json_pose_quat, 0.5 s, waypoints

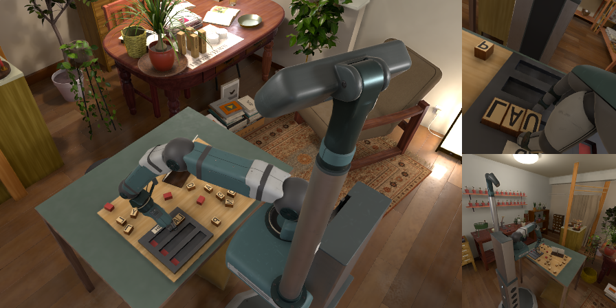R 485 113 42, 0 -33 -94, -100 10 -3, 18, tips 15 23 125, 15 68 126, 7 43 68. Base. Camera -179 559 1247, 45 -53 -72, -75 -66 3
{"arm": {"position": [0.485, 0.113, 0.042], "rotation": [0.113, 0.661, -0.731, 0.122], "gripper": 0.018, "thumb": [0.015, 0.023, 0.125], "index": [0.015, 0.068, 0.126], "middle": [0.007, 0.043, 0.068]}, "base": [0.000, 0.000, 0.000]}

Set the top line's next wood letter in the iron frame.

{"arm": {"position": [0.487, 0.111, 0.040], "rotation": [0.133, 0.661, -0.729, 0.114], "gripper": 0.004, "thumb": [0.015, 0.029, 0.124], "index": [0.016, 0.063, 0.125], "middle": [0.006, 0.043, 0.068]}, "base": [0.001, 0.000, 0.000]}
